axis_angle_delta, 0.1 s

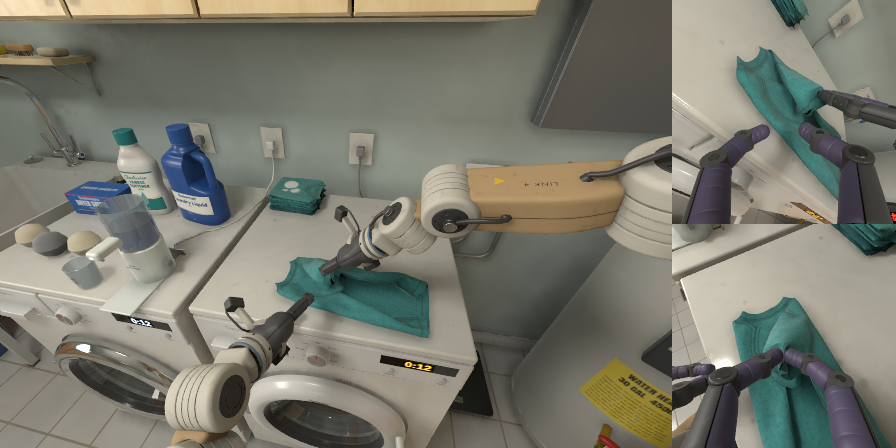R 533 -12 80, 44 49 -75, 69 -72 -6, 0, tips 0 -9 145, 0 7 145. L 448 48 52, 83 -36 -44, 12 -64 76, 30, tips 0 24 146, 0 -23 147. Base. Head -3 36. Camera 113 -5 491, 81 -4 -58, -5 -100 0

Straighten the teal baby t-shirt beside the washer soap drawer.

right position: -0.1 0.1 -0.1; rotation: 0.04 0.12 -0.99 0.5; thumb: 0.0 1.2 -0.5; index: 0.0 -1.7 -0.9
left rotation: 0.96 -0.20 -0.18 0.2; gripper: 3.0; thumb: 0.0 0.0 0.0; index: 0.0 0.1 0.0
